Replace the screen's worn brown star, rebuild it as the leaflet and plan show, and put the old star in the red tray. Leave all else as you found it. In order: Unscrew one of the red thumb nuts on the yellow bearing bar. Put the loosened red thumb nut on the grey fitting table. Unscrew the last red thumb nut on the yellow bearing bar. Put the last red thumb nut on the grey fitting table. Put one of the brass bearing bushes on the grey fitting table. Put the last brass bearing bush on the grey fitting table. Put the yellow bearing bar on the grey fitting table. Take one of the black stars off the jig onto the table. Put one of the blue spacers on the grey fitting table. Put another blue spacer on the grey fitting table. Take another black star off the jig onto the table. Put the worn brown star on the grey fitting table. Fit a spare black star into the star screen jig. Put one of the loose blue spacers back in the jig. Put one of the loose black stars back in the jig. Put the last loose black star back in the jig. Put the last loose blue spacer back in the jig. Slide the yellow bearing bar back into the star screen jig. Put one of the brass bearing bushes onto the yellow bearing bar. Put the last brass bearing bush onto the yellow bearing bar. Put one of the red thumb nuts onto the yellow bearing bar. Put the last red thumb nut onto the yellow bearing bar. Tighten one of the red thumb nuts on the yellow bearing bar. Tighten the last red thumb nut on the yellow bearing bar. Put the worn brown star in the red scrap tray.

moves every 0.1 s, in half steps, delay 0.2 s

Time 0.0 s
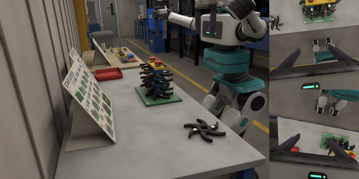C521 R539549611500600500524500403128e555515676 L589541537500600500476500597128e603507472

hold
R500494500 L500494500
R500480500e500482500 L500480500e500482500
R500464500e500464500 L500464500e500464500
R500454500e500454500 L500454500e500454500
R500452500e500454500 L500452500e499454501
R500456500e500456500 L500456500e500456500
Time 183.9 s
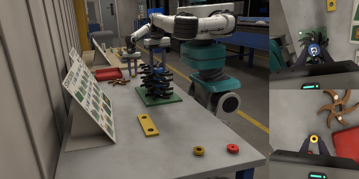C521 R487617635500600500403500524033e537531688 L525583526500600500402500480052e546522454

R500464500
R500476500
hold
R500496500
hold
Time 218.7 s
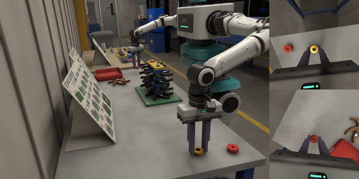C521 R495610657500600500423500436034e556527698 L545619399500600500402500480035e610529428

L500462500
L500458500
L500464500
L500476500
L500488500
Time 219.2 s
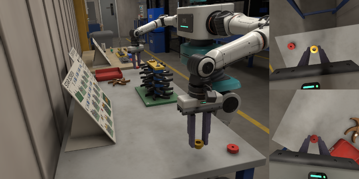C521 R495610657500600500423500436034e556527698 L545610399500600500402500480035e613527429

L500496500
hold
hold
L500476500
L500448503
L499422510
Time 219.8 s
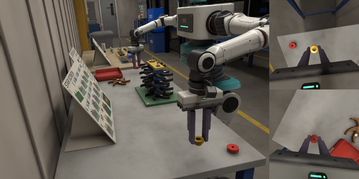C521 R495610657500600500423500436034e556527698 L545608399500600500402500480035e613527429

L497408519
L495404530
L494408543
L492416557
L490424569
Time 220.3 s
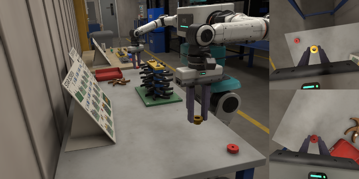C521 R495610657500600500423500436034e556527698 L544585404500600499402499479035e615525429

L487436580503502500500
L485448589
L485460594
L484470599
L483478603
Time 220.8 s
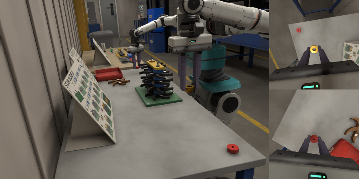C521 R495610657500600500423500436034e556527698 L540566427499600499402499480035e612524428

L483486603e460496499
Re500498500 L485492604e457492500
L483498606
L483500606
L483500606
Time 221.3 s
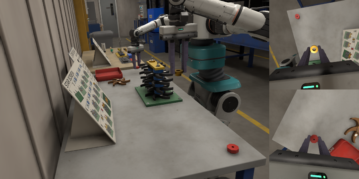C521 R495610657500600500423500436034e556527698 L537562452499600499402499480035e601523428

L485500604
L485500604e422486519
L483500606e421476523
L483500606e421470529
L485500604e423462535
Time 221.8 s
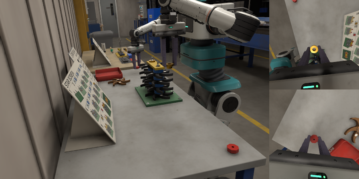C521 R495610657500600500423500436034e556527698 L532562481500600499402500480035e580521432

L486500603e420466544
L483500603e418476550
L484500601e418482558
L485500591e430484558
L489500579e442486556
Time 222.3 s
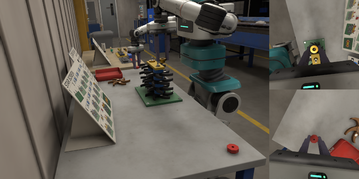C521 R495610657500600500423500436034e556527698 L528562512500600500402500480035e557513445

L491498559e460490542
L494498537e476494527
L497500516e489496515
L499500504
hold
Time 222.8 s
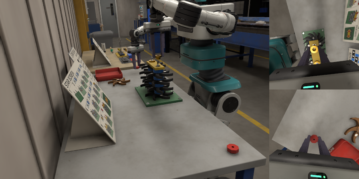C521 R495610657500600500423500436034e556527698 L526562526500600500402500480035e547510455

hold
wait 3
L500518500
L499536499
L499540499
L500534500
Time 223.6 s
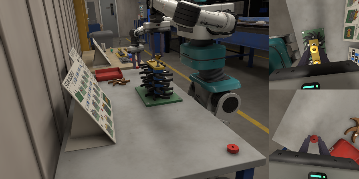C521 R495610657500600500423500436034e557527698 L526565526500600500402500480035e547512455

L500526500
L500520500
L499510499
hold
hold
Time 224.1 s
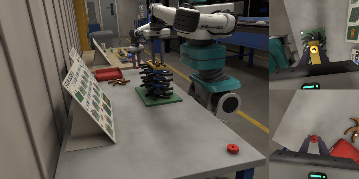C521 R495610657500600500423500436034e557527698 L525573526500600500402500480035e547516454

L500498497
hold
L501500499
L503500500
hold
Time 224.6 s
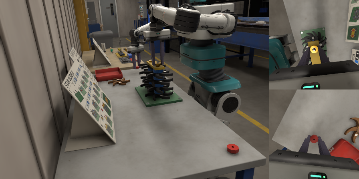C521 R495610657500600500423500436034e557527698 L525573526500600501402500480035e547516454

L501500501499500499500
L500500503
L499500501
L497498500
hold
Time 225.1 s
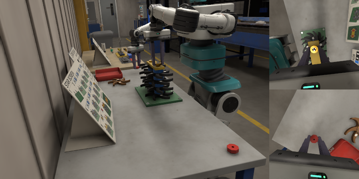C521 R495610657500600500423500436034e556527698 L525573526500600500402500480035e546515454

L499500499
L500500497
L501502499
L500510500
L500516500
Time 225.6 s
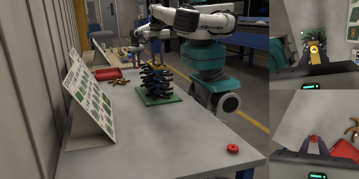C521 R495610657500600500423500436034e557527698 L525573526500600500402500480035e546516454

L500512500
hold
hold
L500504500500500500519
hold
hold
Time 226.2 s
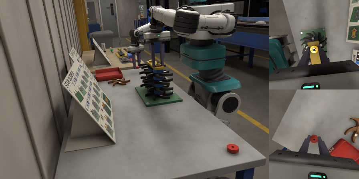C521 R495610657500600500423500436034e556527698 L525575526499600500402499480035e546517454

hold
L503502500
hold
R500486500 L503492500
R500464497 L500472500
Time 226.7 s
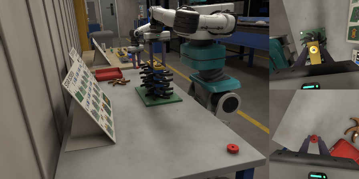C521 R495610657500600500423500436034e556527698 L525575526500600500402500480054e546517454

R501436493 L503448494500498500503
R504414487 L509432481500498500503
R507404477 L517442454500498500503
R511404464 L528472423500496500503
R513410450 L538494403501494499503e588508428
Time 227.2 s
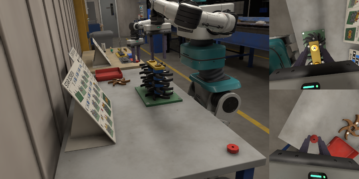C521 R496589653499600500423499436034e557526698 L528562519499600500402499478057e551511451

R513420437501498499500 L542500396499494499495
R517432427 L542500396499494499500
R519444415e437486471 L539502396499494499500
R520454408499498499500e434482465 L539502396499494499505
R523464405 L539500396499494499500
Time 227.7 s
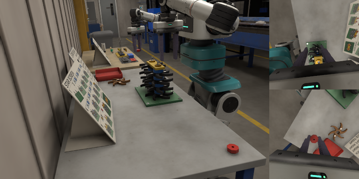C521 R500571636499600501424500435034e545523693 L538561493500600501404500473052e578516433

R524476401 L539500396499494499500
R523482400 L538500397499494499500
R524490398 L539500396499494499500
R524496398e432482429 L541500397499494499500
R524498398e438476423 L541500397497494500500
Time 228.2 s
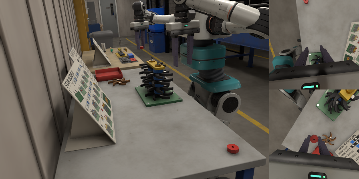C521 R507565609500600501424500435034e525519679 L549562465500600501405500468052e609522428

R524500398499498499500 L539502396497494500500
R524500398 L539506396500494500500
R524500398 L538512397500494500500e556512515
R523500397 L538520397497492500500e548510516
R523500397 L538530400497492500500e543500517
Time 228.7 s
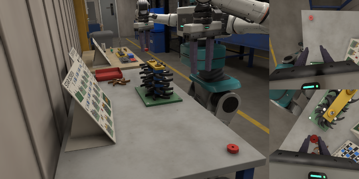C521 R513565581500600501425501434034e509514654 L560563437500600502407500463052e629525432

R522500404499498501500 L534542405497492500500e539486519
R521500414 L533552409497492500500e529484515
R516500434 L531566418497492500500
R510500456 L526578429497492500500
R504500474 L519590442497492500500
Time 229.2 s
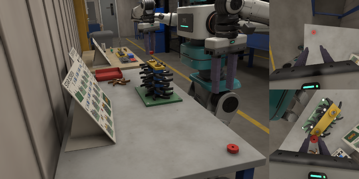C521 R519565557500600501425501434034e503511629 L570576411500600501410500456052e639524437

R502500489 L513600455497492500500
L508600470499492501500
L502594483499494501500e490506493
L500578492499496501500
L498554496499496501500
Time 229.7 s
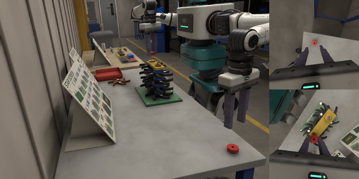C521 R520565554500600500425500434034e503510626 L574603400500600501414501450052e639523437

L500530500
L499512501
hold
hold
hold
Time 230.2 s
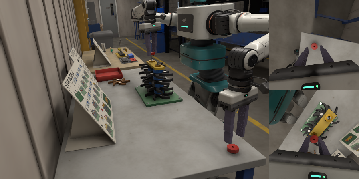C521 R520565554500600500425500434034e503510626 L574609400500600500414500448052e638523436

hold
hold
hold
R501498501
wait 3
R500506500500488500500 L500518500
R500510500500476500500 L500538500
R500512500500480500500 L497542500
